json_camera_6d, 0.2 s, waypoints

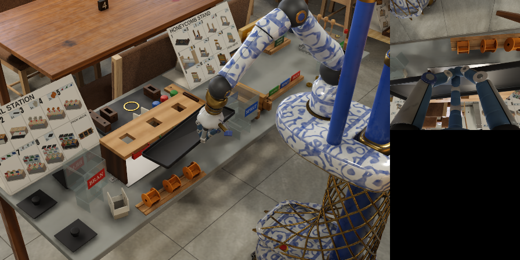R 34 24 1814, -18 63 76, -97 1 -24, 0, tips 0 -5 146, 8 1 146, -8 7 147. Base. Camera 1342, 1 -79 -62
{"arm": {"position": [0.034, 0.024, 1.814], "rotation": [0.158, 0.778, -0.608, -0.971, 0.011, -0.238], "gripper": 0.000, "thumb": [0.000, -0.005, 0.146], "index": [0.008, 0.001, 0.146], "middle": [-0.008, 0.007, 0.147]}, "base": [0.000, 0.000, 0.000]}

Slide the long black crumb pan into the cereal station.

{"arm": {"position": [0.026, 0.066, 1.830], "rotation": [0.159, 0.777, -0.609, -0.969, 0.004, -0.248], "gripper": 0.026, "thumb": [0.000, 0.017, 0.131], "index": [-0.020, -0.012, 0.123], "middle": [0.020, -0.012, 0.122]}, "base": [0.000, 0.000, 0.000]}
